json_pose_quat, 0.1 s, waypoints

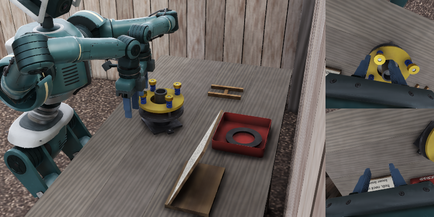R 370 -117 212, 0 0 -100, 0 100 0, 46. L 321 93 171, 0 0 -100, -10 99 0, 46. Base. Camera 862 -1167 898, -30 81 -51, 94 33 -3
{"right": {"position": [0.370, -0.117, 0.212], "rotation": [0.000, -0.002, 1.000, -0.002], "gripper": 0.046}, "left": {"position": [0.321, 0.093, 0.171], "rotation": [0.001, 0.051, -0.999, 0.000], "gripper": 0.046}, "base": [0.000, 0.000, 0.000]}

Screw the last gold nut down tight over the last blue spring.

{"right": {"position": [0.369, -0.118, 0.212], "rotation": [0.001, -0.003, 1.000, -0.006]}, "left": {"position": [0.333, 0.119, 0.201], "rotation": [0.001, 0.053, -0.999, 0.000]}}
